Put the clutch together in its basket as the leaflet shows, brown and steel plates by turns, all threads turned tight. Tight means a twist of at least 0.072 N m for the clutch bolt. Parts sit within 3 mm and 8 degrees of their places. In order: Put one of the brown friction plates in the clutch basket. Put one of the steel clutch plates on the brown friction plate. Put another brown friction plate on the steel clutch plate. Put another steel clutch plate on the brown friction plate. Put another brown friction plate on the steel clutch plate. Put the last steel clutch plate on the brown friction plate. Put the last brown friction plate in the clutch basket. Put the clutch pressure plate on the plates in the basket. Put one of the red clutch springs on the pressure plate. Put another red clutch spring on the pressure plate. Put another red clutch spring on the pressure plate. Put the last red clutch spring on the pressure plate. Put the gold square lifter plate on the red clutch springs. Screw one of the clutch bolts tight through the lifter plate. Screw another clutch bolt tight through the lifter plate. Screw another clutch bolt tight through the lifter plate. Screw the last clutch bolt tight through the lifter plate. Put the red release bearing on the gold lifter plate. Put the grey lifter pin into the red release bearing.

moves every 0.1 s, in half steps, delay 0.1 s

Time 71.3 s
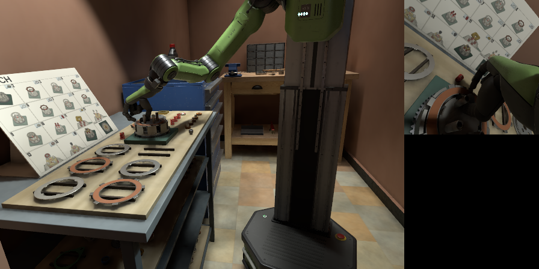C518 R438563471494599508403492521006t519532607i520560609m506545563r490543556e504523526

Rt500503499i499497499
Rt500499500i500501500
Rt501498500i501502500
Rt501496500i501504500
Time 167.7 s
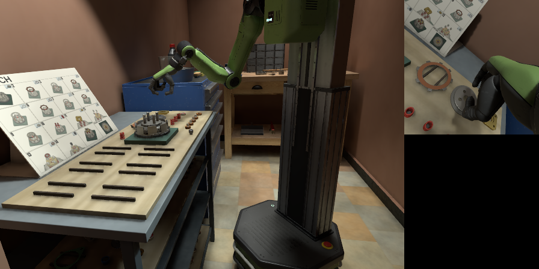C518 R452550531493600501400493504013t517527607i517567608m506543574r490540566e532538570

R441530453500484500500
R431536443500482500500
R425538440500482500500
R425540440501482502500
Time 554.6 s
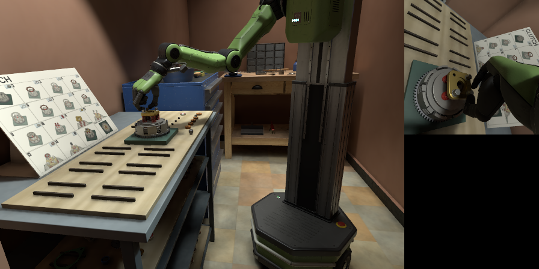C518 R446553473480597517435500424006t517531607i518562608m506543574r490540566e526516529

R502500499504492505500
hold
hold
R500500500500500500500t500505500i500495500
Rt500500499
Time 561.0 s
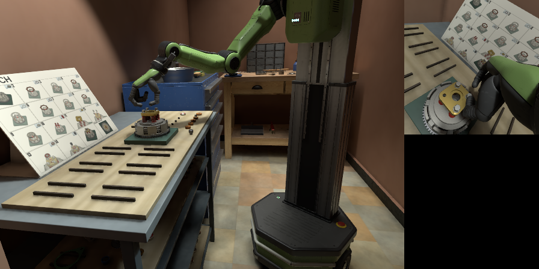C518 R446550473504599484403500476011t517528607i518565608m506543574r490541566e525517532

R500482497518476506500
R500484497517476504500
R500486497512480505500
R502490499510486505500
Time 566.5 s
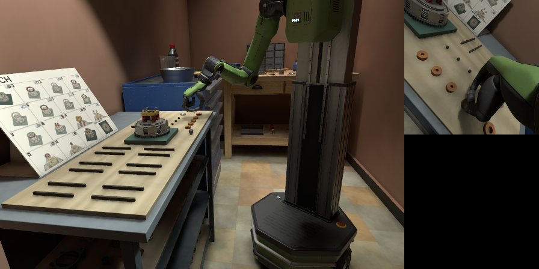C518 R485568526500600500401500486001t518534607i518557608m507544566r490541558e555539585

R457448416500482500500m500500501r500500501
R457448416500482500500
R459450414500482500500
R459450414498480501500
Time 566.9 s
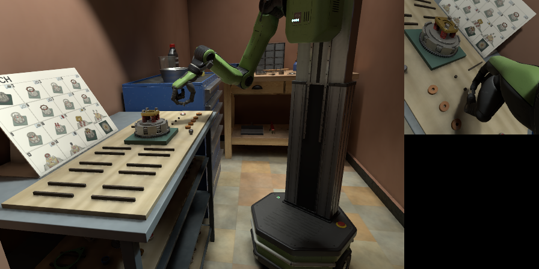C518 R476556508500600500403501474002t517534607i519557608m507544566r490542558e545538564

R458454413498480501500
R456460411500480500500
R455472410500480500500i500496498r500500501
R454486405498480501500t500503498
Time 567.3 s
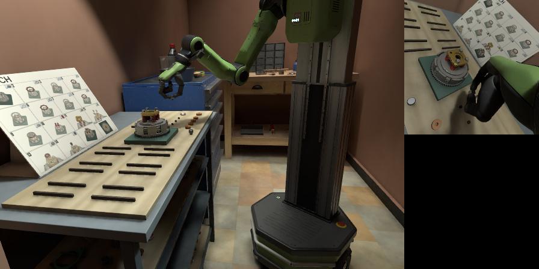C518 R466547490501600501408501460002t517534607i519557608m507544566r490542559e536531545

R453498404498482501500t501504498i501495498m500500499r500501499
R454502405498484501500i501494497m500501498r500501498
R464510423498486501500t500505497r500501498
R478524453498492501500t500506497i501493496m500501498r500501498
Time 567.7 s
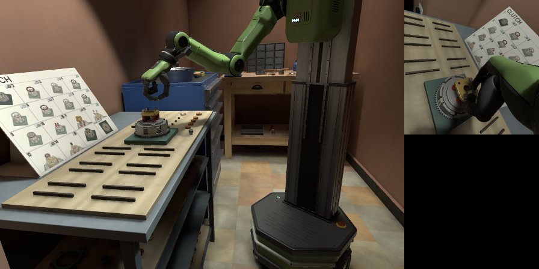C518 R456545469501600500415501447002t518534607i519556608m507544565r490542558e529518528

R490526479498496501500
R496514495
Rt500504498i501495497
Rt500502498i501497498m500499501r500499501
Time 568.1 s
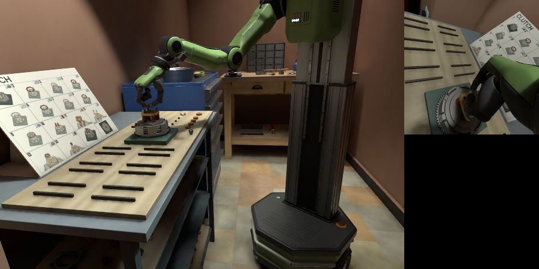C518 R453549462500600500418500443002t518534607i518556608m507545563r490543556e527513524

Rm500499502r500499502
R500504500m500499502
R501510502t500502499m500500502r500499502
R503518500
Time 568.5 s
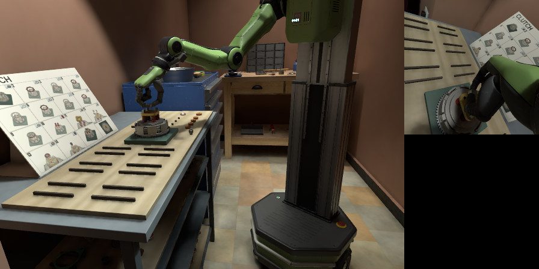C518 R453549462500600500417500444002t518534606i519557608m507544565r490542558e527513524

R502522499
R500518500
hold
R500502500t500503499i500496499m500500501
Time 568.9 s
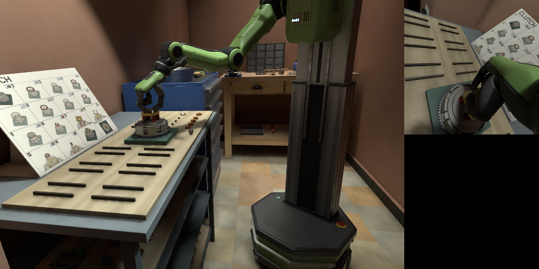C518 R453553462500600500417500444002t518534606i519556608m507544566r490542559e527514525

Rt500504498
Ri500496498m500500499r500500499
Rt500502499i500498499m500500499
R500500500t500500499i500500499r500500501
Rt500498500i500502500m500500501r500500501
R500498500t500497500i500503500
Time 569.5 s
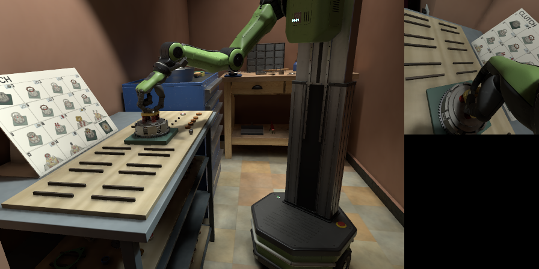C518 R453553463500600500417500444003t518533607i519556608m507544566r490541559e528515525

Rt500497500i500504500
hold
Rt500501500i500503500m500499503r500499503
Rt500506499i500495500m500499508r500499507
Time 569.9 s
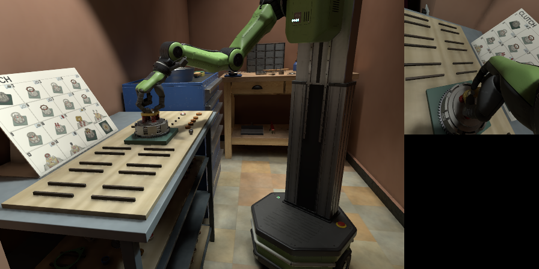C518 R453553463500600500417500444008t518529607i519560608m507544567r490541559e528515525

Ri500495500r500499506
Ri500495500
R500500500t500499499i501495500
Rt500500499i500499499
Rt500503498i500497498m500500498r500500499
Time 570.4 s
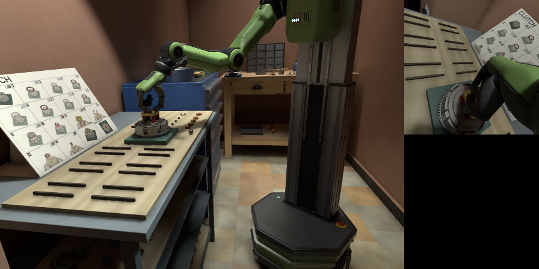C518 R453553463500600500417500444002t518533607i519555608m507543574r490540566e528515525

Rt501507497i501496497m500500497r500500497
Rt500507497i501495497m500500497
Rt500507497i501493497m500500497r500500497
Rm500500497r500500497
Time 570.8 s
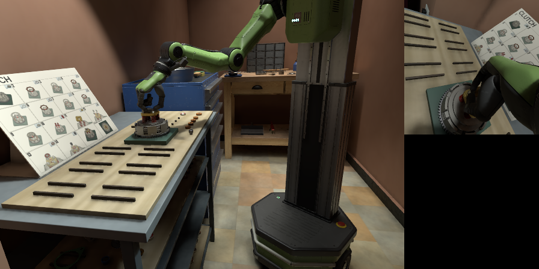C518 R453553463500600500417500444000t518534606i519555607m507543571r490540563e528515525

Rm500500497
Rm500500497r500500497
hold
Rm500500497r500501497
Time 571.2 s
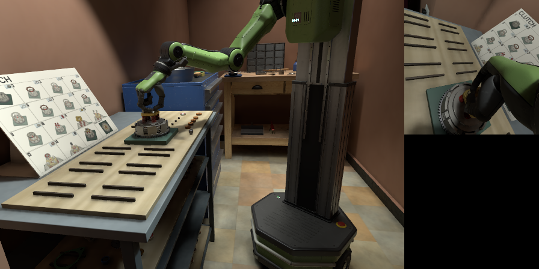C518 R453553463500600500417500444000t518534607i519555608m507543568r490540560e528515525

hold
Rm500500497r500501498
hold
hold
Rm500501499r500501499
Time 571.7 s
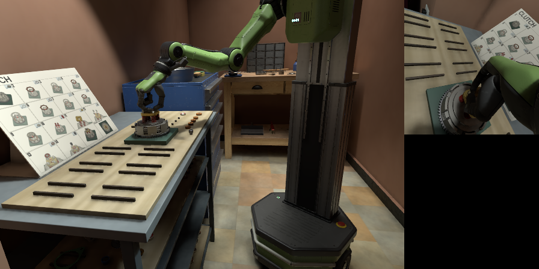C518 R453553463500600500417500444000t518534607i519555608m507544564r490542556e528515525

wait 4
Rt501504498i501497498m500500501r500500501
Rt500498500i500504500m500500502r500499502
Rt499498500i501505500m500500503r500499503
Rt496499500i504503500m500500503
Rt493500500i507500500r500500502
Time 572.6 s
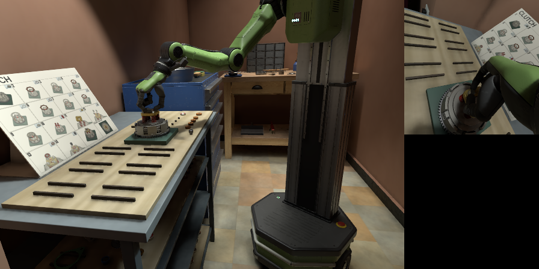C518 R453553463500600500417500444004t517532606i520559608m507544566r490542558e528515525

Rt492502500i507497500m500500502
Ri504496500r500500501
Rt499505499i499494499r500500501
Rt504508498i496492497m500500501
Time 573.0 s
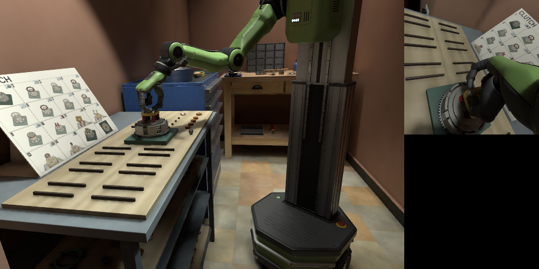C518 R453553463500600500417500444001t509534607i527555608m507544568r490542560e528515525

Rt507509497i495491496r500500501
Rt507507498m500500501
Rt507507497
Rt507507496r500500501
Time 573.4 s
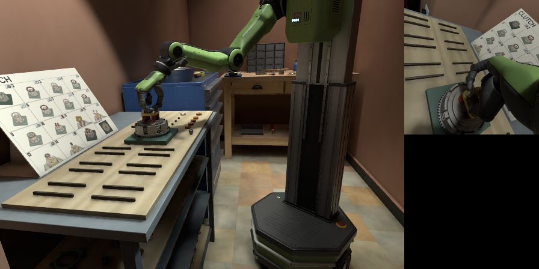C518 R453553463500600500417500444000t511535608i526553609m507544569r490542561e528515525

Rt508508496i495493495m500500501
hold
Rt507509495i495493495
Rt506509495
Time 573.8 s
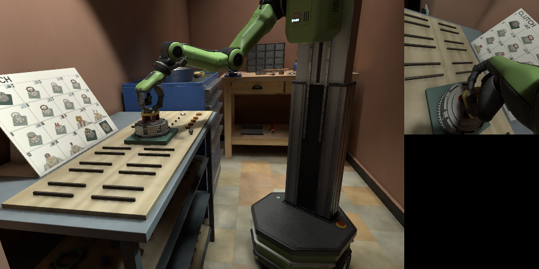C518 R453553463500600500417500444000t515534608i524554609m507544570r490542562e527515525

Rt506509495
hold
Rt502500499i498501500
Rt502499498i498504499
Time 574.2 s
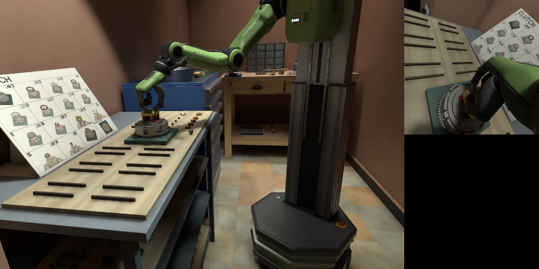C518 R453553463500600500417500444001t517533608i521554609m507544570r490542562e528515525

Rt501498499i498505500
Rt498499499i501504500
Rt494500500i505501500
Rt491502500i508498500
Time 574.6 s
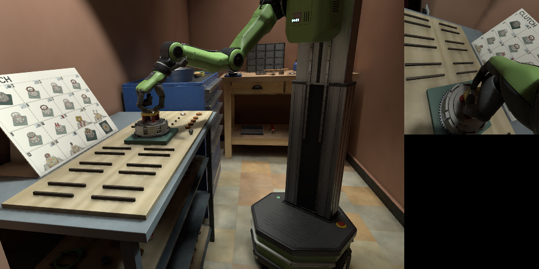C518 R453553462500600500417500444005t517532606i520559608m507544570r490542562e528515525

Rt492502500i507497500
Rt496504499i502495499
Rt502507499i497492498
Rt506509497i495490496
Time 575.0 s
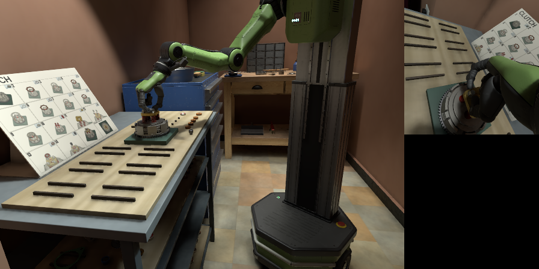C518 R453553463500600500417500444000t509535606i526555608m507544570r490542562e528515525

Rt508507498
Ri496493496
hold
Rt507506497i495493495
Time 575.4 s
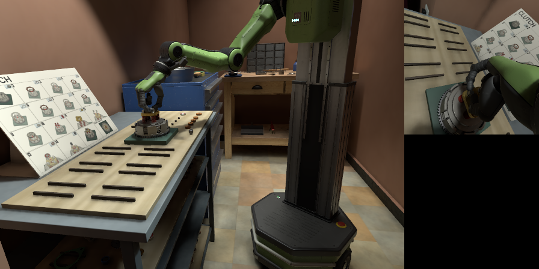C518 R453553463500600500417500444000t511536607i526552608m507544570r490542562e528515525

Rt507507496
Rt507507496
Rt507508495i498493495
hold
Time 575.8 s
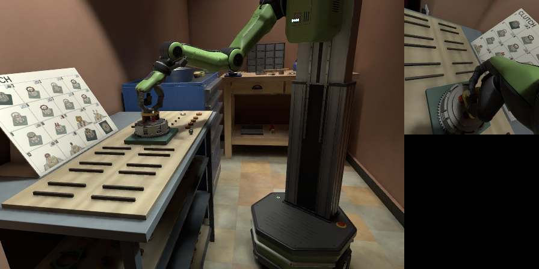C518 R453553463500600500417500444000t515534607i522554609m507544570r490542562e528515525

R502502499
Rt502500500i497501500
Rt502499500i497503500
Rt502498499i497505499
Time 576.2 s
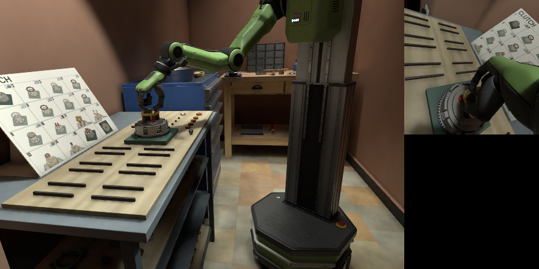C518 R453553463500600500417500444001t517534607i520555608m507544570r490542562e528515525

Rt500498499i500504499
Rt496499500i504502500
Rt492501500i508498500
Rt491502500i508497500
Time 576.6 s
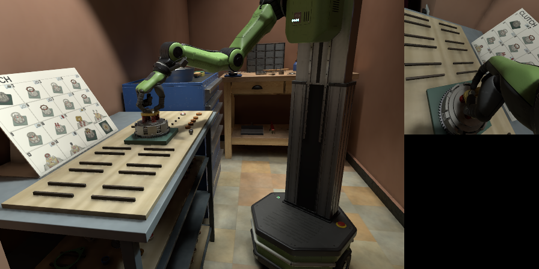C518 R453553462500600500417500444005t516532607i521559608m507544570r490542562e528515525

Rt494503500i504496500
Rt500505499i499494499
Rt505509498i495491497
Rt507510497i495490496
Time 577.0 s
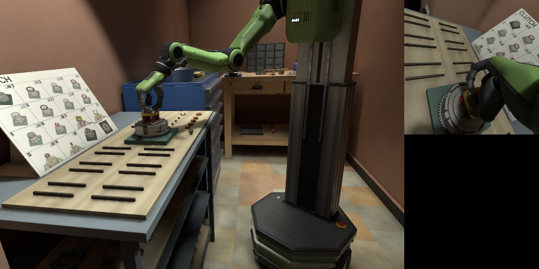C518 R453553463500600500417500444000t510535607i525553607m507544570r490542562e528515525

Rt507507498i496493497
Rt507507497i495493496
Rt508507496i495493495
Ri497493495
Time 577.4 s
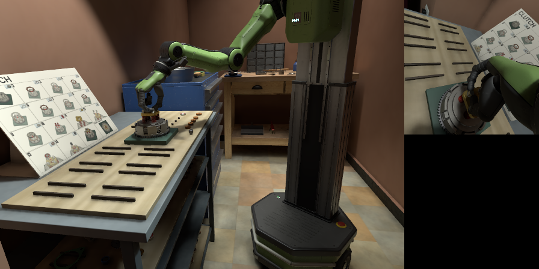C518 R453553463500600500417500444000t512534608i523554609m507544570r490542562e528515525

Rt506509495i498493495
Rt505510495
Rt505510494
Rt505510494
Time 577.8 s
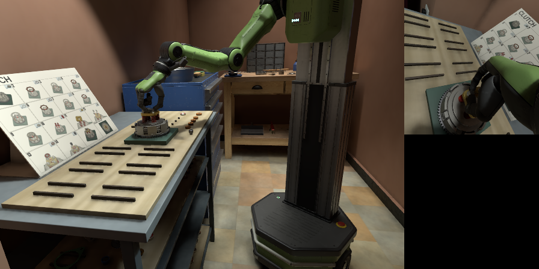C518 R453553463500600500417500444001t516534608i520554609m507544570r490542562e528515525

hold
Rt502500499i499502500
Rt502499499i499505500
Rt501498499
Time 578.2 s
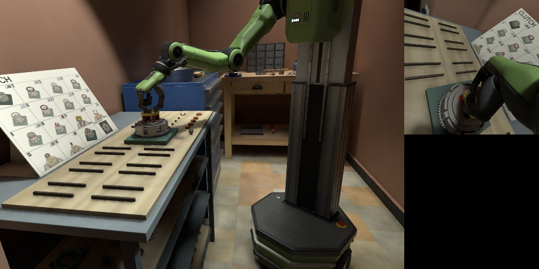C518 R453553463500600500417500444002t518533607i519555608m507544570r490542562e528515525

Rt497499499i502503500
R498500501t493500500i506500500
Rt491502500i509497500
Rt493503500i506496500
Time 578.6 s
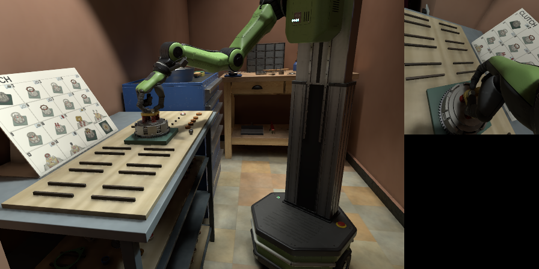C518 R453553463500600500417500444005t514532607i523559608m507544570r490542562e528515525

Rt498504499i501495499
Rt503507498i496492497
Rt506509497i494491496
Rt507507498
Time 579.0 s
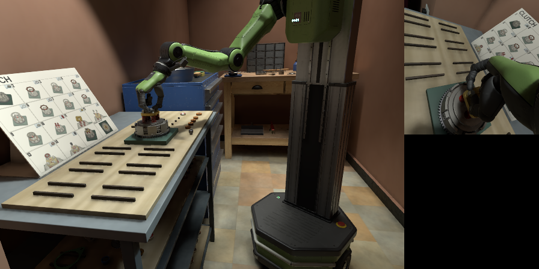C518 R453553463500600500417500444000t510535607i526553608m507544570r490542562e528515525

hold
Rt506508496i498492495
Rt506508496
Rt505509495
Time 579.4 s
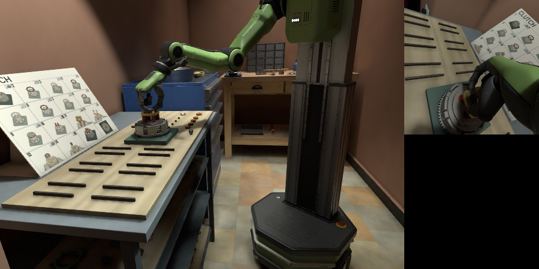C518 R453553463500600500417500444000t514534608i522555609m507544570r490542562e528515525

Rt505509495
Rt505509495
Ri498491494
Rt506510494
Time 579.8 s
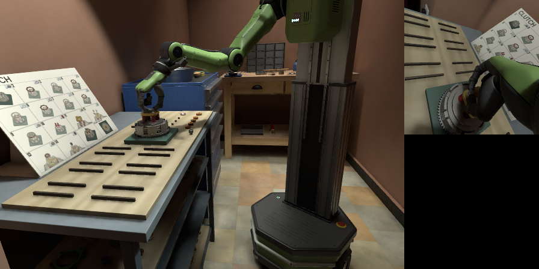C518 R453553463500600500417500444001t516534608i522555609m507544570r490542562e528515525

Rt503500499i497500499
Rt503499498i499503499
Rt502499498i499504499
Rt499499499i501503499
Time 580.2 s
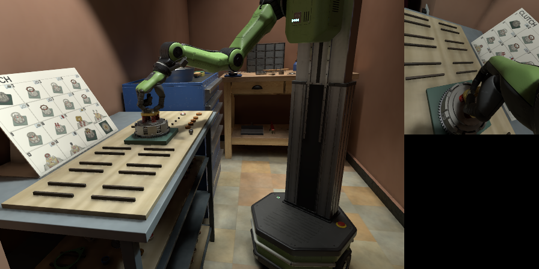C518 R453553463500600500417500444003t519533607i519557608m507544570r490542562e528515525

Rt495500500i505501500
Rt491501500i508498500
Rt491502500i507497500
Rt495503500i503496500
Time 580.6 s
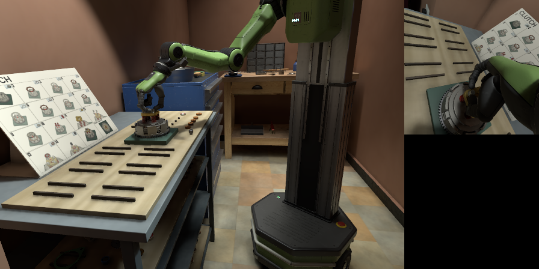C518 R453553463500600500417500444004t512533606i525558608m507544570r490542562e528515525

Rt501506499i498493498
Rt506509498i495491497
Rt507509497i495491496
Rt507507497i495493496
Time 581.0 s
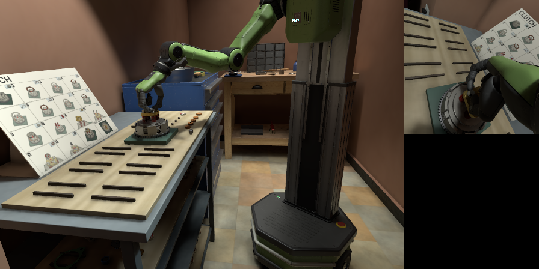C518 R453553463500600500417500444000t510536607i526553608m507544570r490542562e528515525

Rt507507497
Rt507507496
Rt506509495i499493495
Rt506509495
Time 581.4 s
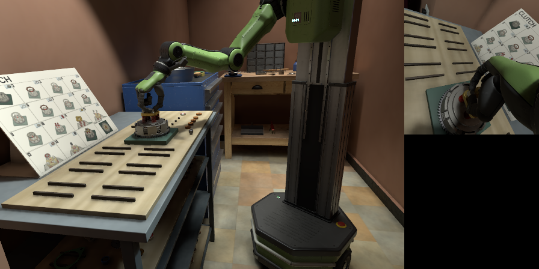C518 R453553463500600500417500444000t514534608i521554609m507544570r490542562e528515525

Ri499492495
Rt505509495
Rt504510495
Ri502493496
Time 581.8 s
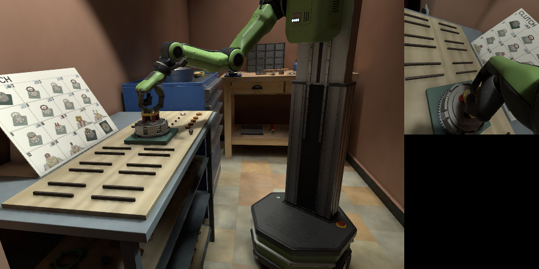C518 R453553463500600500417500444001t518534608i519554608m507544570r490542562e528515525

Rt502500499i500502500
Rt501498499i499505500
Rt500498499i499505500
Rt496499499i503503500
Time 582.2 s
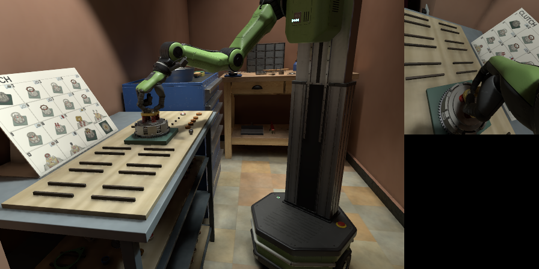C518 R453553463500600500417500444004t519532607i518558608m507544570r490542562e528515525

Rt492501500i507499500
Rt490502500i508497500
Rt494503500i505496500
Rt499505499i500494498
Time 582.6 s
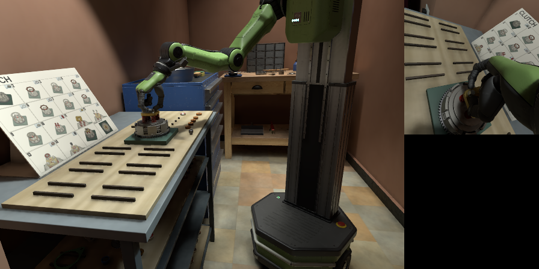C518 R453553463500600500417500444003t510533606i526557608m507544570r490542562e528515525

Rt505508498i496492497
R500500500t507509497i495491496
Rt508507498
hold
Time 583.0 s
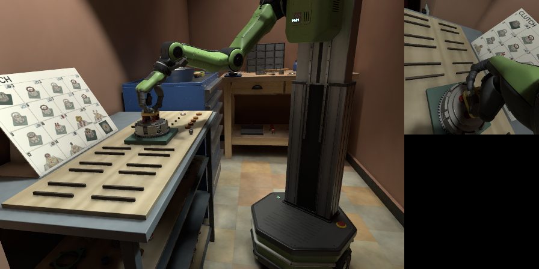C518 R453553463500600500417500444000t511536607i526552608m507544570r490542562e528515525

Ri495493495
Rt506507496
Rt507507496
Ri498492495
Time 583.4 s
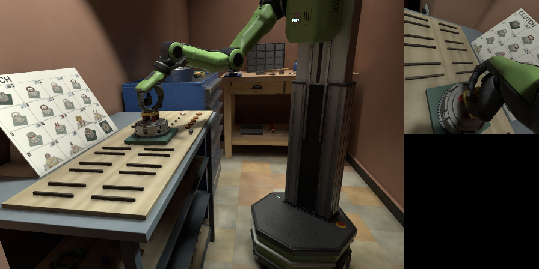C518 R453553463500600500417500444000t514535607i522554609m507544570r490542562e528515525

Rt506509495
hold
Rt505509495
Rt502500499i497501499
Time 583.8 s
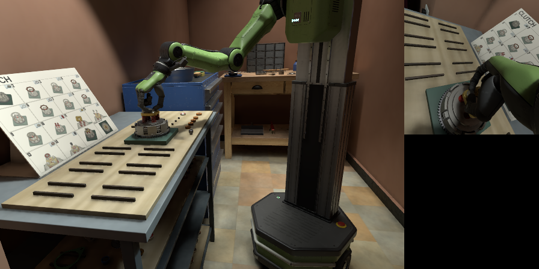C518 R453553463500600500417500444000t517534607i521554609m507544570r490542562e528515525

Rt502498499i497505499
hold
Rt499499500i502503500
Rt494500500i506500500
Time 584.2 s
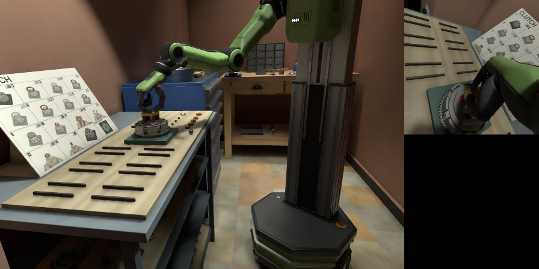C518 R453553463500600500417500444004t519532606i518558608m507544570r490542562e528515525

Rt491501500i508498500
Rt491502500i506497500
Rt496503500i502495500
Rt502507499i497493498
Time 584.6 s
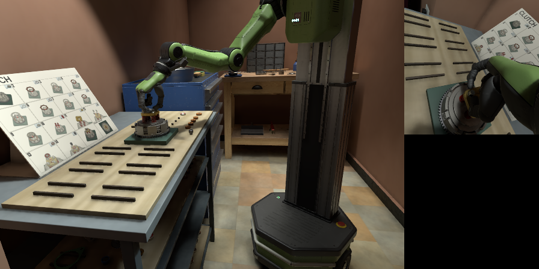C518 R453553463500600500417500444002t509533606i527556608m507544570r490542562e528515525

Rt507509497i495491496
R500500500t508507498i496492497
hold
Rt507507497i495493496
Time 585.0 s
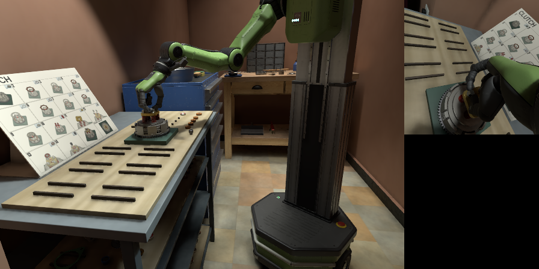C518 R453553463500600500417500444000t511535608i526552608m507544570r490542562e528515525

Rt507508496i495493495
Rt507508495
Rt506509495i497493495
Rt506509494
